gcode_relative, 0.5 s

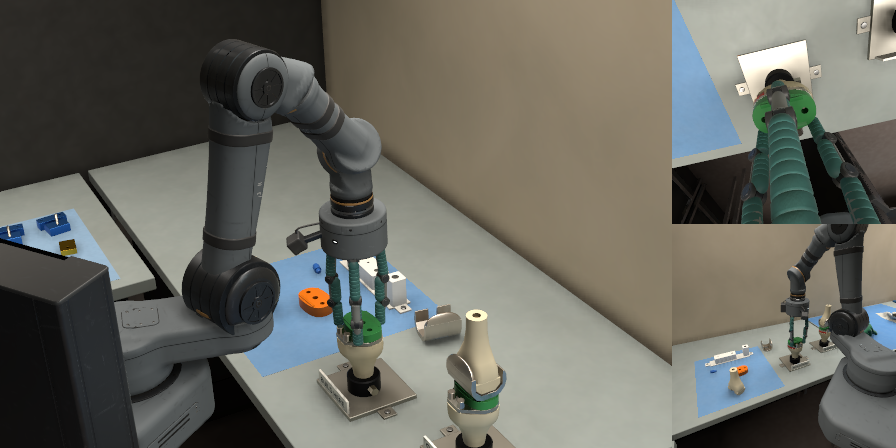R 388 -181 132, 0 0 -100, -5 -100 0, 59. Base. Camera -870 -928 1081, 75 46 -47, 50 -86 -5

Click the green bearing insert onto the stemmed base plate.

G91 G1 X0.1 Y-0.1 Z10.1 A0.0 B0.0 C0.0 S49.8
